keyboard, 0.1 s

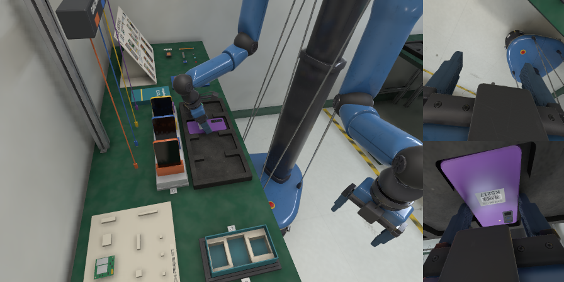R -4 675 725, 38 92 8, -22 0 98, 76. L 367 531 233, 0 100 0, -60 0 80, 94. Base. Camera 713, 2 73 68, 100 -3 0

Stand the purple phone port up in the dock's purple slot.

R> r8 w1 k2 q1 j1 x16
